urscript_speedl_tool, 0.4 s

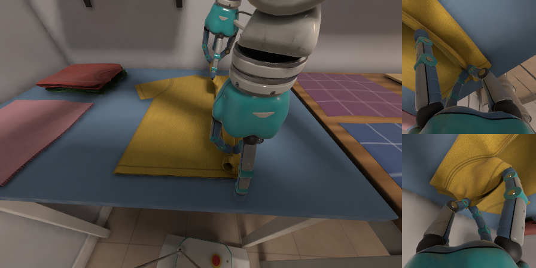R 39 135 445, -15 97 21, -98 -17 5, 0, tips 0 -6 124, 76 0 122, 0 8 123, -75 0 122. L 58 184 144, 1 99 10, 100 0 -5, 0, tips 0 4 125, 84 0 118, 0 -9 123, -75 0 122. Base. Head 9 46. Camera 1029, 0 72 70, 100 0 0

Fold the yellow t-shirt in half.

speedl(in_tool([0.007, 0.031, 0.035, -0.02, 0.01, 0.01]), a=5) # right
rq_move(255) # right
set_thumb([0.000, 0.000, 0.000]) # right
set_index([0.000, 0.000, 0.000]) # right
set_middle([0.000, 0.000, 0.000]) # right
set_ring([0.000, 0.000, 0.000]) # right
speedl(in_tool([-0.001, -0.009, 0.009, 0.00, 0.00, 0.00]), a=5) # left
rq_move(255) # left
set_thumb([0.000, 0.000, 0.000]) # left
set_index([0.000, 0.000, 0.000]) # left
set_middle([0.000, 0.000, 0.000]) # left
set_ring([0.000, 0.000, 0.000]) # left
set_base([0.000, 0.000, 0.000])
set_head([0.00, 0.00])
